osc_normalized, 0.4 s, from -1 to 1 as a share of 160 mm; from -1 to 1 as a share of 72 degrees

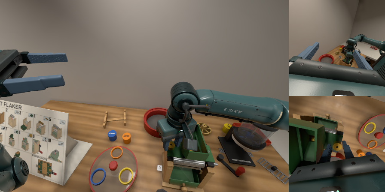R 359 -53 1071, 0 1 -100, -44 90 1, 35. L 328 232 1353, 55 -83 -7, -83 -54 -12, 110. Base. Camera 117 12 1435, 82 11 -56, 14 -99 0

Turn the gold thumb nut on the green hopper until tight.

[0.000, 0.000, 0.000, 0.003, -0.005, 0.552, 0.76, 0.000, 0.000, 0.000, 0.000, 0.000, 0.000, -1.00, 0.000, 0.000, 0.000]
